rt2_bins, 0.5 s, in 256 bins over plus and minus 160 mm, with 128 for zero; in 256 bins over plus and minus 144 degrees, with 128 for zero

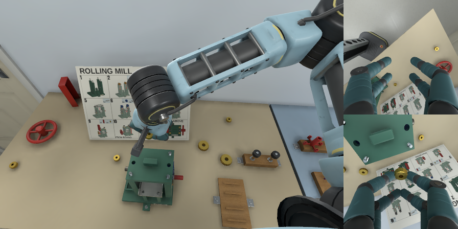R 395 -40 1092, 36 2 -93, 53 82 23, 17, tips 19 -16 130, 19 17 130, -19 6 126, -19 -6 126. L 333 400 1130, 0 0 -100, 87 50 0, 35, tips 18 26 131, 19 -25 131, -19 -26 131, -19 26 131. Base. Camera 126 -19 1485, 60 -17 -78, -28 -96 0

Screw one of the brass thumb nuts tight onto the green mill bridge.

0 122 161 113 118 127 147 248 128 128 128 128 128 128 128 128 128 128 128 128 128 128 128 128 128 128 174 128 128 128 128 128 128 128 128 128 128 128 128 128 128 128
